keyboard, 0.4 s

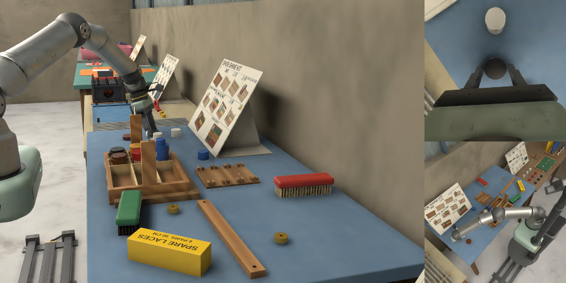R -227 425 1591, 29 96 -3, -13 0 -99, 59. Base. Camera 441, 0 28 96, 100 0 0

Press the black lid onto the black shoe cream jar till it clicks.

> r7 s1 x22
